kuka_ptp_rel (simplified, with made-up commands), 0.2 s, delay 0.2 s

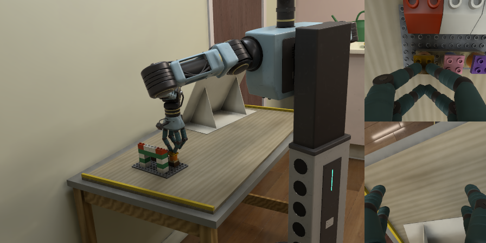R joints 71 83 -84 131 80 -82 -42, 350 -302 932, 0 0 -100, 0 100 0, 112, tips 19 -66 131, 19 66 131, -19 66 131, -19 -66 131. L joints 48 85 -77 128 -112 69 60, 326 321 849, 0 0 -100, 97 23 0, 5, tips 18 8 131, 19 -13 132, -19 -6 130, -19 5 130. Torso joints 729. Base. Camera -912 1168 1465, 77 -55 -32, -60 -80 -7

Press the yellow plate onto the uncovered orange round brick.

R: PTP_REL {A1 0.02, A2 -0.21, A3 0.01, A4 -0.13, A5 0.01, A6 -0.10, A7 0.07}
L: PTP_REL {A1 -0.54, A2 -0.57, A3 -0.36, A4 -0.84, A5 -0.62, A6 -0.67, A7 -0.04}
L: GRIP(0.0)
